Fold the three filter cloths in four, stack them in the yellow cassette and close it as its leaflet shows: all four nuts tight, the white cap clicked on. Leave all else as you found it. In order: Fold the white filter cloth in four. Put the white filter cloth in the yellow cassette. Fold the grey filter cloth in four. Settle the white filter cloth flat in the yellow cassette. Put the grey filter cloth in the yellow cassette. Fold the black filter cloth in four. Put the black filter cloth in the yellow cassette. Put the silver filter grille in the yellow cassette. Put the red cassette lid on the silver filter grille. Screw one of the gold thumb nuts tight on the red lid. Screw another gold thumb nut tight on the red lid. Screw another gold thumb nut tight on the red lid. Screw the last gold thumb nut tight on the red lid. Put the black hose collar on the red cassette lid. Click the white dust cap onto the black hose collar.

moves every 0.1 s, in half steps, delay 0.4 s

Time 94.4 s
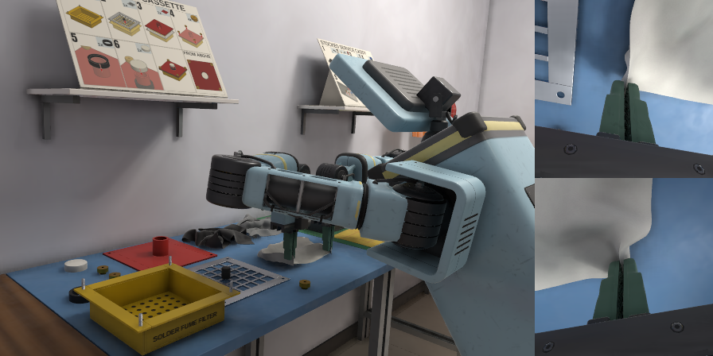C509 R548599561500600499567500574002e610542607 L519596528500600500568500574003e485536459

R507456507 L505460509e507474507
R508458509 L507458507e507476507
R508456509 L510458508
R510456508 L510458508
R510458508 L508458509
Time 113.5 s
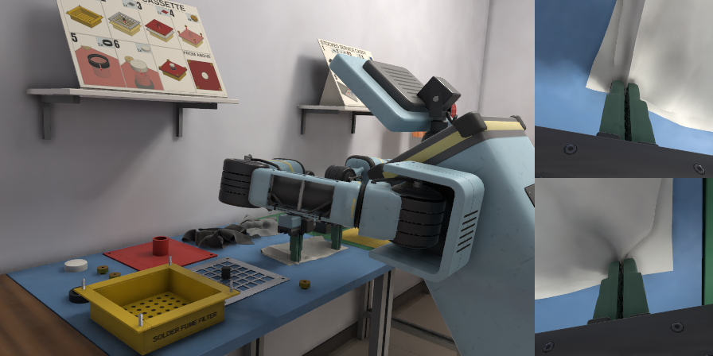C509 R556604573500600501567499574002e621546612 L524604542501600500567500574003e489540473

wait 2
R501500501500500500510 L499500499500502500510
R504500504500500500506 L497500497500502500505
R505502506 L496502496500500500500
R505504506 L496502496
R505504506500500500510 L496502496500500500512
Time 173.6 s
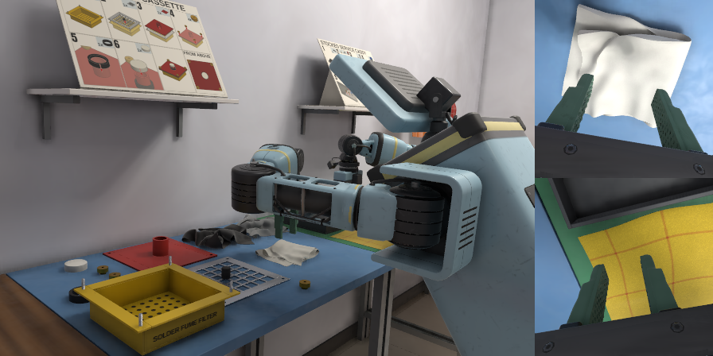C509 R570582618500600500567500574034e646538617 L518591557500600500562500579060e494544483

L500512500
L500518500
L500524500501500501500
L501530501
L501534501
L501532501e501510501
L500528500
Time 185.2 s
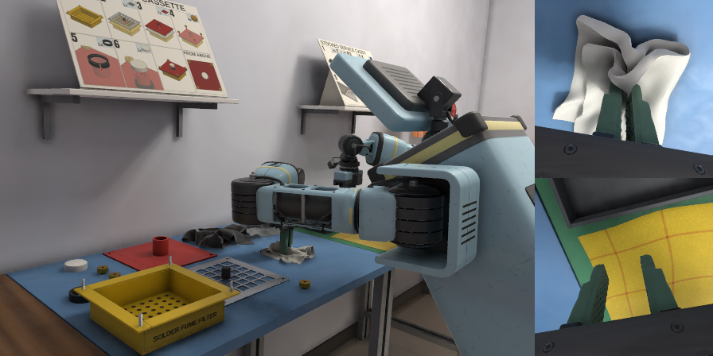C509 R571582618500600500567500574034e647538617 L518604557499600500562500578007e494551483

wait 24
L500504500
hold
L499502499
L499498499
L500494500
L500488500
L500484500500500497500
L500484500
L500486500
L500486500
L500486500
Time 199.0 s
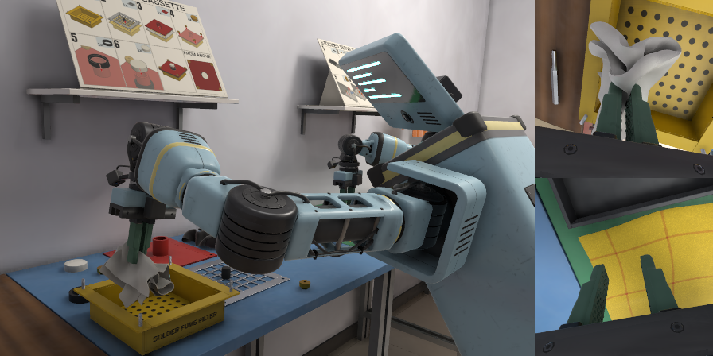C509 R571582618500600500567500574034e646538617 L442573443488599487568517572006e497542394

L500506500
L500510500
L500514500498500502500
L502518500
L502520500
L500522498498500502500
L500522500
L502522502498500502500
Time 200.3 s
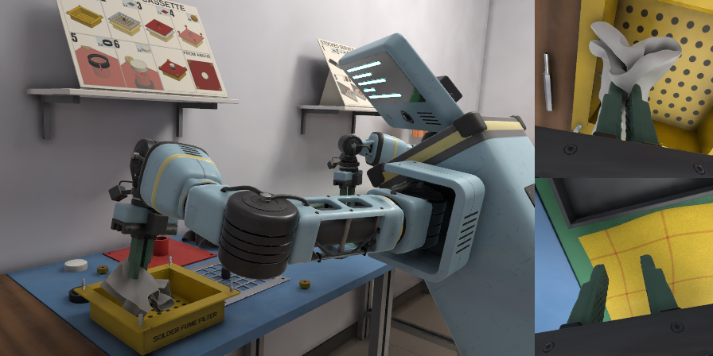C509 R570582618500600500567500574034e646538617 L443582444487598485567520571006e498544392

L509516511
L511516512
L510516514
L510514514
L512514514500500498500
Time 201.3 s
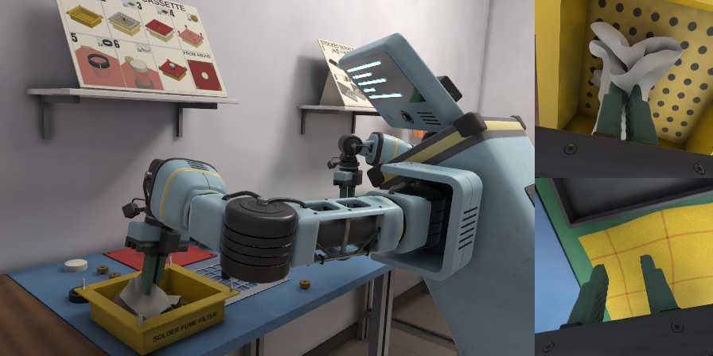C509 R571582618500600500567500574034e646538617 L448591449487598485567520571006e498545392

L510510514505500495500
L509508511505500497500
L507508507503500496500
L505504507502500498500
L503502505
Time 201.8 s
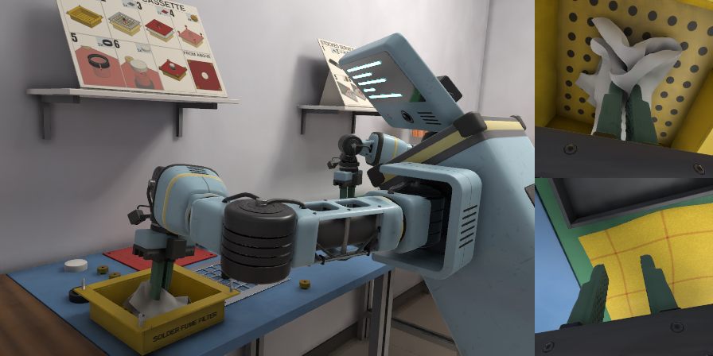C509 R570582618500600500567500574034e647538617 L451594453491599490568513572006e498545392

hold
hold
hold
hold
L500502500
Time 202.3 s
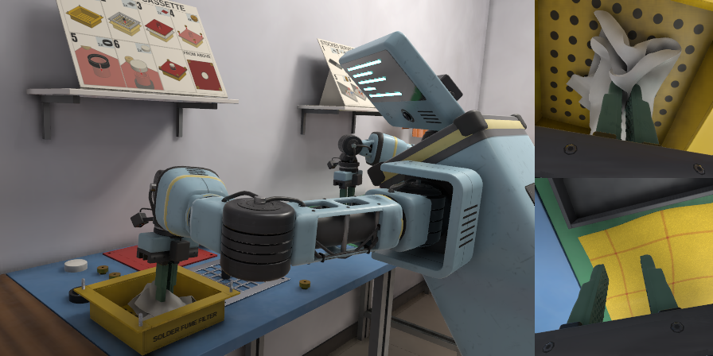C509 R571582618500600500567500574034e647538617 L453596454493599492568511573006e498545393

L500504500502500498500
L500504500
L498504498503500496500
L500506500503502496500
L500510500505502497500
L500510500505500497500
L498510498505500497500
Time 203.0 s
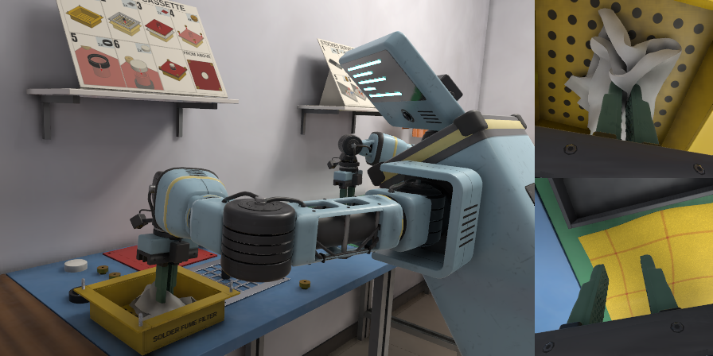C509 R571582618500600500567500574034e647538617 L453597454494600494568508573006e498545392

L496508497503500496500
L497510495503500496500
L497510495
L495512493504500499500
L493510493
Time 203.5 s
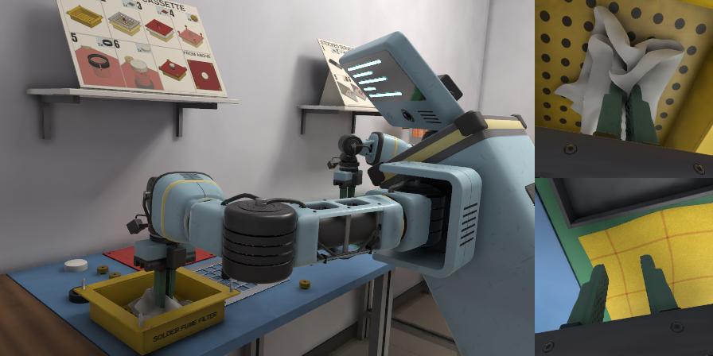C509 R571582618500600500567500574034e647538617 L452599454498600497569504573006e498546392

L495508493502500498500
L497506495
L497504495
L498504498
hold
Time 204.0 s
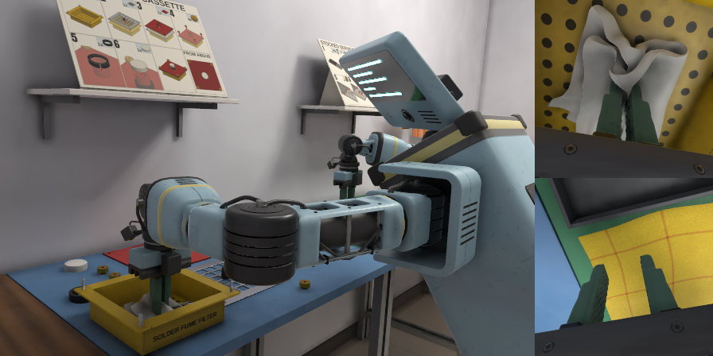C509 R571582618500600500567500574034e647538617 L451602452500600500569501573006e499546391

hold
hold
hold
hold
L500506498
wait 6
L498506500500500498504
hold
hold
hold
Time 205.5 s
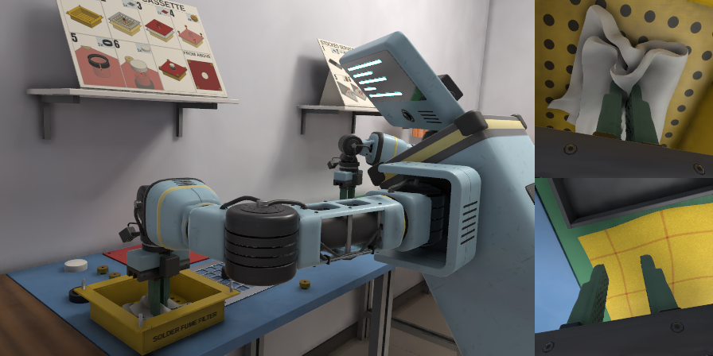C509 R571582618500600500567500574034e647538617 L451602452500600500569500572006e499546391

L500504500500500500505
hold
L500506500
hold
L500506500498500500505
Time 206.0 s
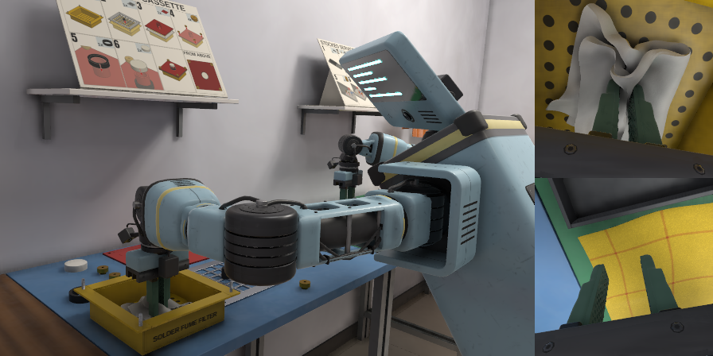C509 R571582618500600500567500574034e647538617 L451602452500600500569500572015e499546391

hold
L500506498500500500504
hold
L500506498500500500505
hold
L500506500
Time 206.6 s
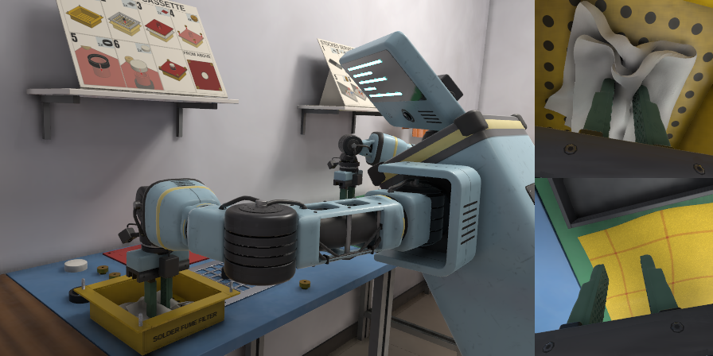C509 R571582618500600500567500574034e647538617 L451602452500600500569500572024e499546391

hold
L500506500500500498505
hold
hold
hold
L500506498500500500505
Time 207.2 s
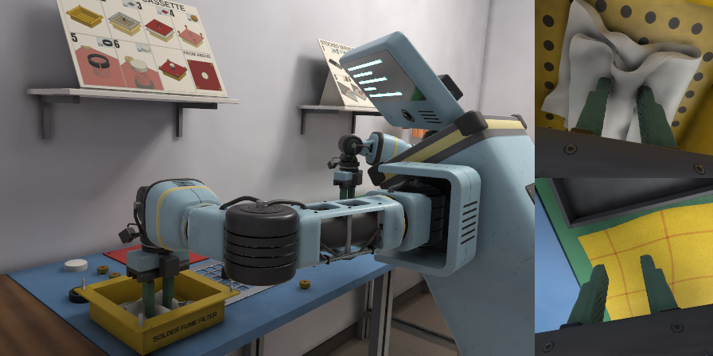C509 R571582618500600500567500574034e647538617 L451602452500600500569500572034e499546391

hold
hold
hold
L500508500500500500505
L500506500
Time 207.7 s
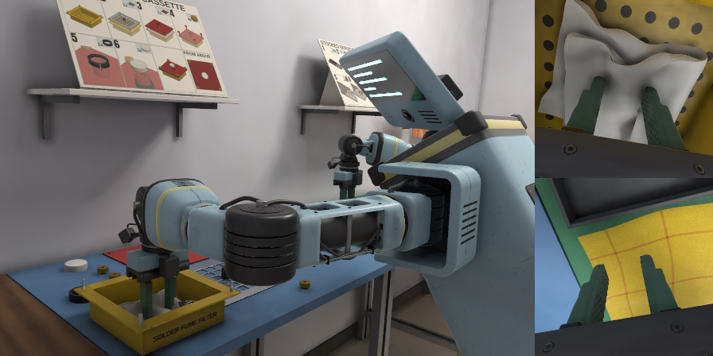C509 R571582618500600500567500574034e647538617 L451602452500600500569500572039e499546391

hold
hold
L500506500498500498505
hold
hold
hold
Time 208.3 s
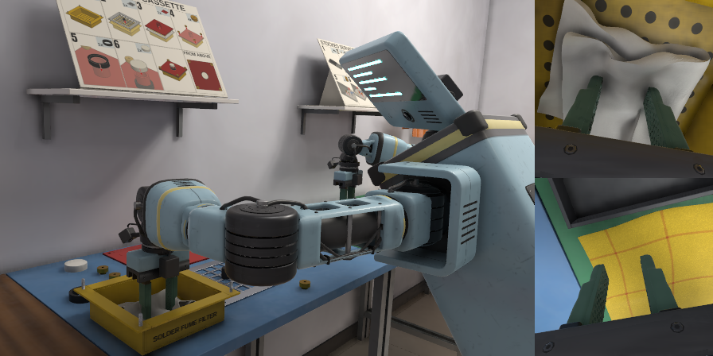C509 R571582618500600500567500574034e647538617 L451602452500600500569500572043e499546391

L500508498500500500505
hold
L500506498
hold
L500506498500500500505
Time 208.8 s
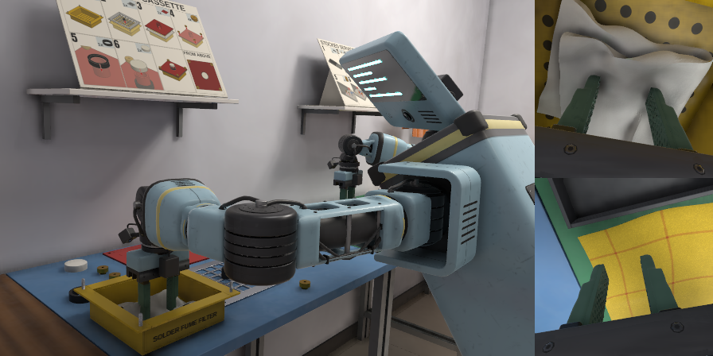C509 R571582618500600500567500574034e647538617 L451602452500600500569500572052e499546391

hold
hold
hold
L500508498500500498505
hold
hold
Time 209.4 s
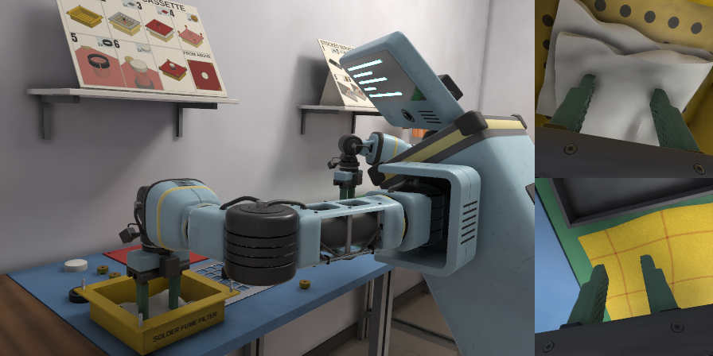C509 R571582618500600500567500574034e647538617 L451602452500600500569500572057e499546391

L498506500
hold
hold
L500506498
hold
hold
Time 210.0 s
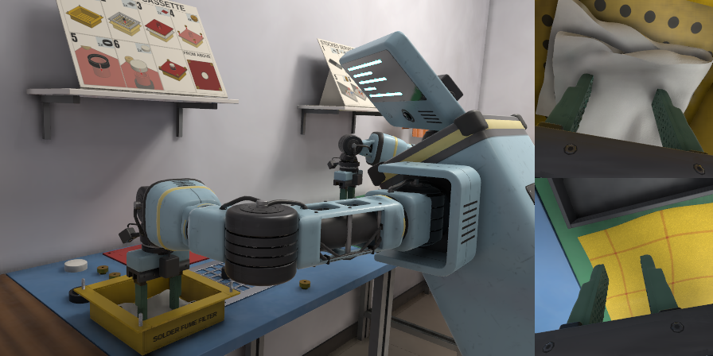C509 R571582618500600500567500574034e647538617 L451602452500600500569500572061e499546391

L500492500
L500480500500498500496
L500462500
L502446500500498500496
L503432505500498500500
L505428511500498500496
L511432524500498500500
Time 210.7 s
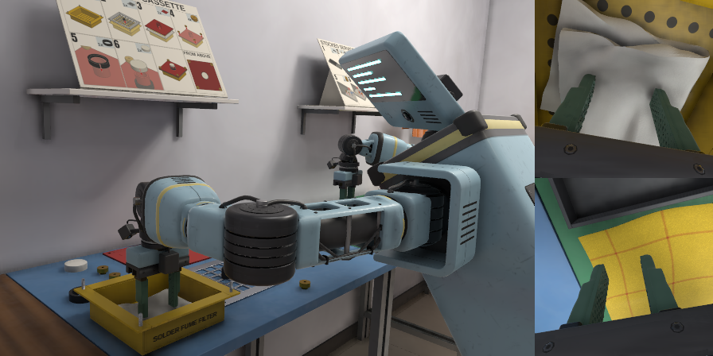C509 R570582618500600500567500574034e647538617 L451598452500600500568500573057e499546391

L519446539
L527462556
L531476567498500500495
L536482574e474488541
L538484578e473486547
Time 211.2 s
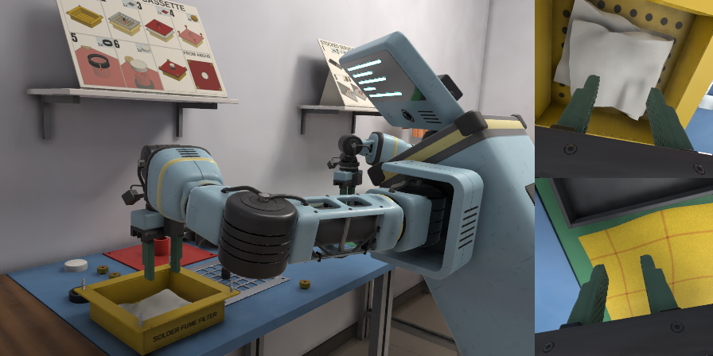C509 R571582618500600500567500574034e647538617 L453581457500600500567500574049e497543394

L538486578e475488549
L538486578500500498496e476492553
L539484580e476490557
L539484580e477488561
L537486580e481488566
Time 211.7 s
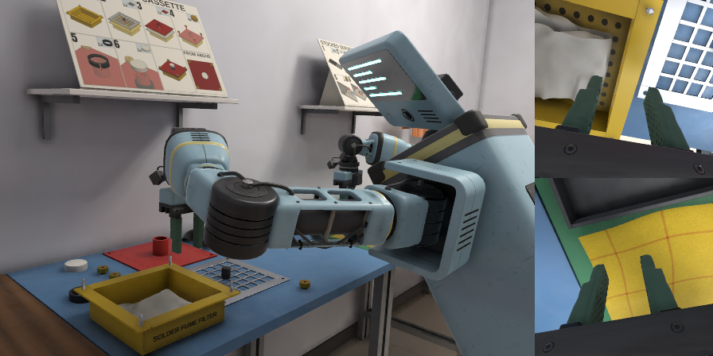C509 R571582618500600500567500574034e647538617 L463575476500600499567501574044e490540406

L538488578502500500496e487488565
L538492578e486490569
L537496580e490490571
L537500582e492492574
L537502580500500500500e498492574
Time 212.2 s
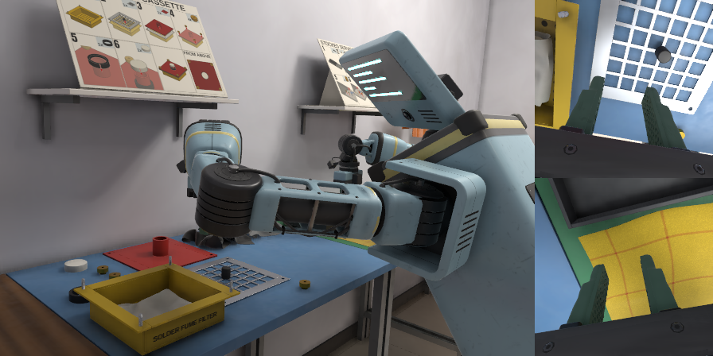C509 R570582618500600500567500574034e647538617 L474571497500600499567500574036e485537423

L537504580e500494575
L537506580e503494577
L535506580e507494578
L535506580
L537508580
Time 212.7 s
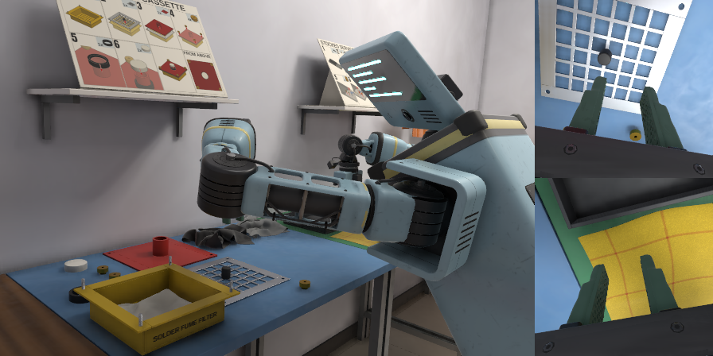C509 R571582618500600500567500574034e647538617 L484571519500600499567500574036e483535444

L538508578
L531506569
L526504558
L520504543
L514502530
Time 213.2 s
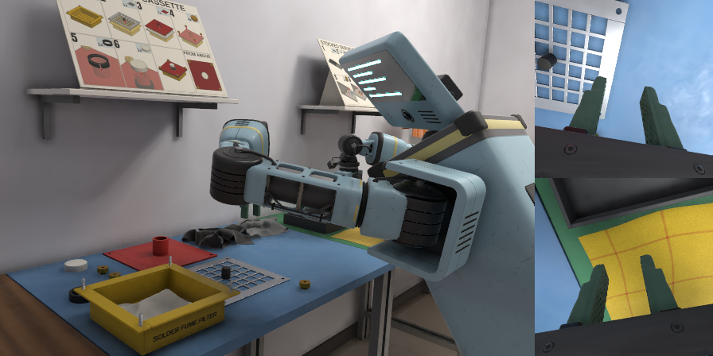C509 R570582618500600500567500574034e647538617 L494573540500600499567500574036e487534465

L506500515
hold
hold
B501500500
B510500500
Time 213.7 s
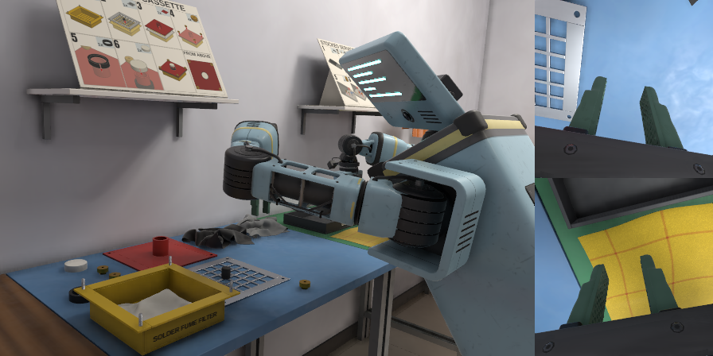C509 R571582618500600500567500574034e647538617 L499574551500600499567500574036e490534475

B523500500
B534500499
B534500499
B522500500
hold
hold
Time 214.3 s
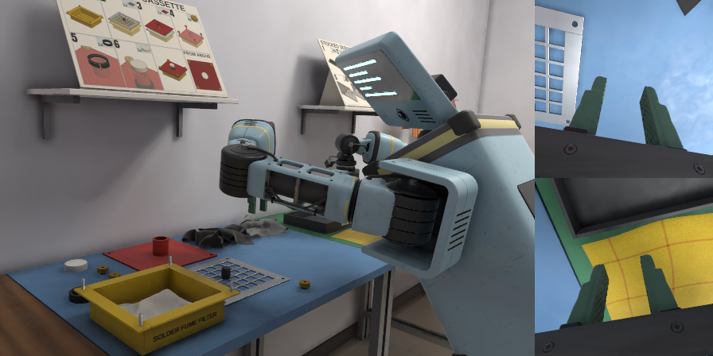C509 R565582623500600500567500574034e641538623 L493574556500600500567500574036e484534480

hold
hold
hold
hold
hold
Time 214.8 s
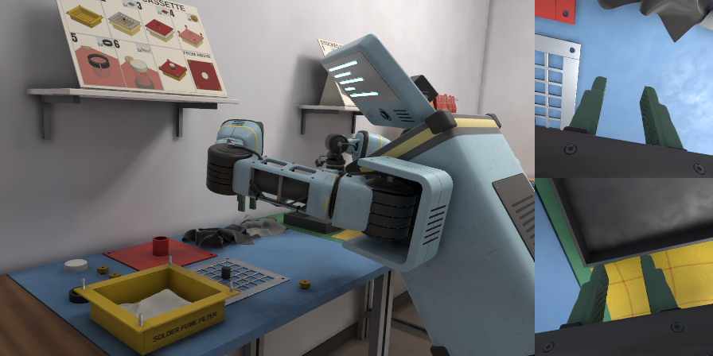C509 R561582627500600500567500574034e637538626 L489573559500600500567500574036e480534484

hold
hold
E498500
E483501
E454503
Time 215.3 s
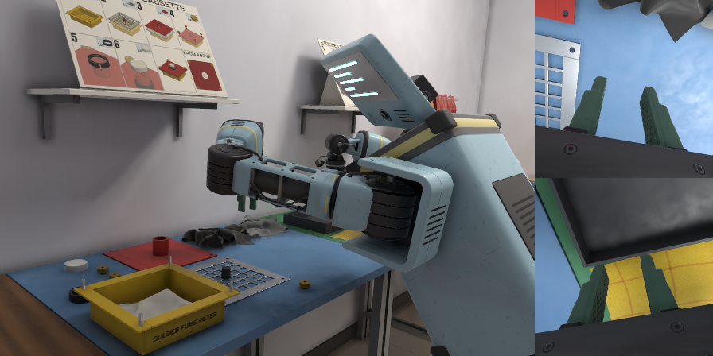C509 R561582627500600500567500574034e637538626 L489574560500600500567500574036e480534484

E419505
E389507
E371508
E369508
E383507
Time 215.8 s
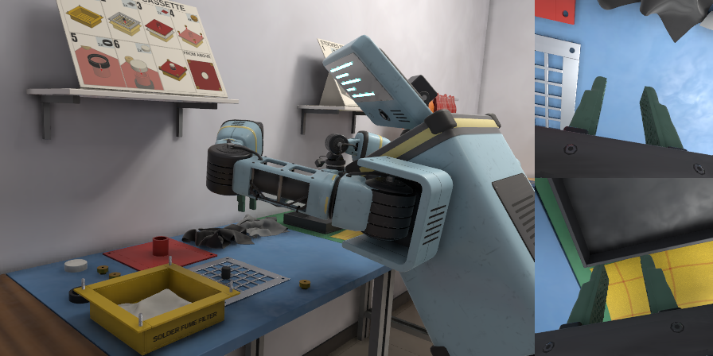C509 R560582627500600500567500574034e637538626 L489574560500600500567500574036e480534484

E413505
E449503
hold
hold
hold
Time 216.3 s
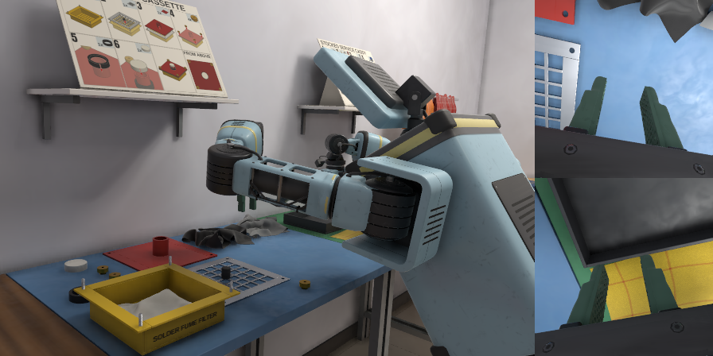C509 R560582627500600500567500574034e636538626 L489574560500600500567500574036e480534484

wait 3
R490500498 L502502509
R480498496 L503506519501500501500
R469498493 L506510530503500503500
R461498490 L508512539503500503500
R448498487 L510514547504500504500
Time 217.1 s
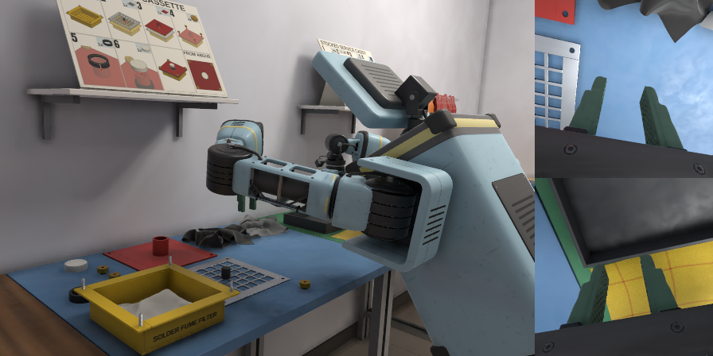C509 R560582627500600500567500574034e636538626 L489574560500600500567500574036e480534485

R441496486 L513516556505500506500
R437496484 L511518560505500506500
R437498484 L513518559504500504500
R437506484501500501500 L511520554504502504500
R440514484 L510524550505502506500
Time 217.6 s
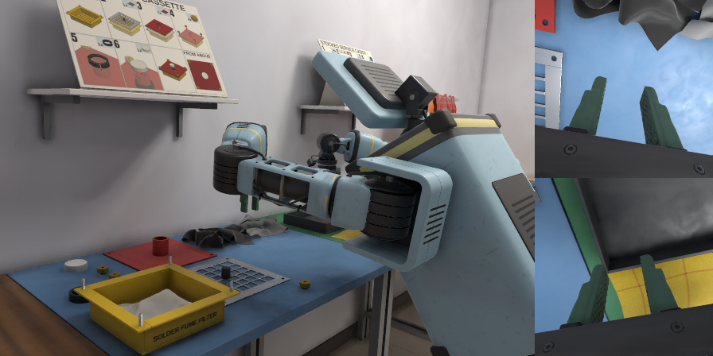C509 R550581624500600500567500574034e624537625 L491577570497600502567500574036e485536494

R443522487 L508528544505500506500
R445528487 L506530540504500504500
R451526488 L505528533504500504500
R461522490 L504522526e516504518
R472518493 L505516520
